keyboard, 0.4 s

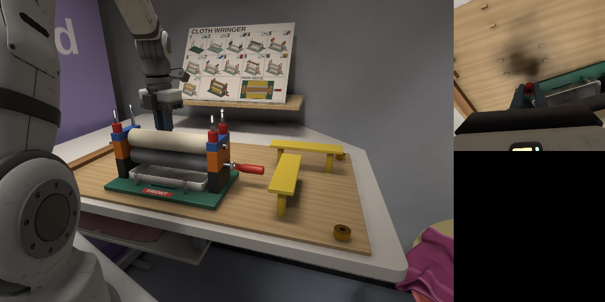R -171 209 665, 2 100 -1, 83 -2 -56, 19. Camera 299, -1 36 93, 100 2 0

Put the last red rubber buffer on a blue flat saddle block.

> r11 x9
